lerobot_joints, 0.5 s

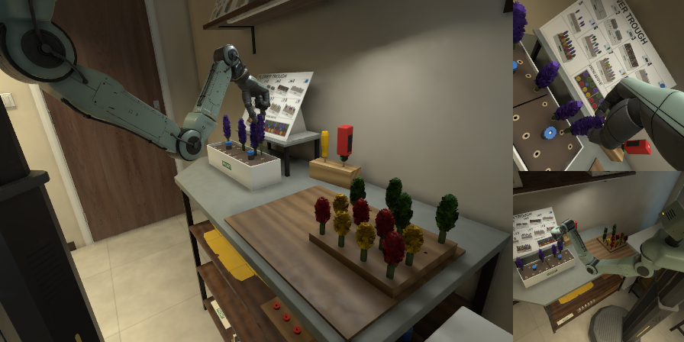R joints 22 44 99 -10 -105 -10, 686 -281 260, -8 -19 -98, 92 -38 0, 15, tips 20 31 148, 21 79 150, 8 53 76, -13 51 68. Torso joints 613. Base. Camera -368 -574 446, 89 27 -35, 26 -96 -8
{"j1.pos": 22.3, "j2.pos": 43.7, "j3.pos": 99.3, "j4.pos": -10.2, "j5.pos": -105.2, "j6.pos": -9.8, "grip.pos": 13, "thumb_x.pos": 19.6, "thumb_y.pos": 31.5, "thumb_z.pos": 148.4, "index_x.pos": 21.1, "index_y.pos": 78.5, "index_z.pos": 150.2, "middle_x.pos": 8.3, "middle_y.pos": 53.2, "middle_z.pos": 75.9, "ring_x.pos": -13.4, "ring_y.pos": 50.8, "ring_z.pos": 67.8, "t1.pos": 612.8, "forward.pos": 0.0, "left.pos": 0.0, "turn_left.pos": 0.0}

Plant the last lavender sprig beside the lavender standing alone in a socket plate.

{"j1.pos": 22.4, "j2.pos": 41.7, "j3.pos": 98.9, "j4.pos": -10.0, "j5.pos": -102.9, "j6.pos": -9.4, "grip.pos": 0, "thumb_x.pos": 20.5, "thumb_y.pos": 43.7, "thumb_z.pos": 145.6, "index_x.pos": 22.5, "index_y.pos": 66.2, "index_z.pos": 146.9, "middle_x.pos": 8.3, "middle_y.pos": 53.3, "middle_z.pos": 75.8, "ring_x.pos": -13.4, "ring_y.pos": 50.4, "ring_z.pos": 68.5, "t1.pos": 612.8, "forward.pos": -0.1, "left.pos": 0.0, "turn_left.pos": 0.0}
